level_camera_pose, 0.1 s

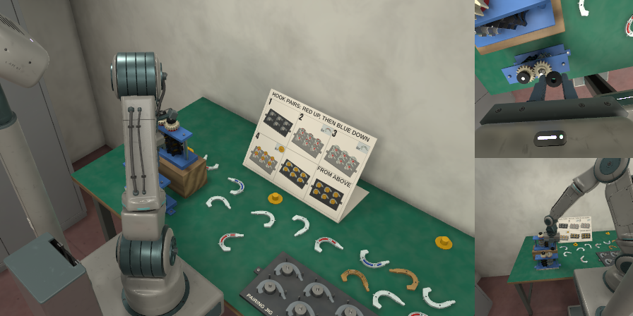R -272 950 1079, 0 100 1, 63 1 -77, 29. Base. Camera 1971, -1 66 75, 100 1 0
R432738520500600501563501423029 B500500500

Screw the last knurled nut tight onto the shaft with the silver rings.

R426738523500600501570501429000
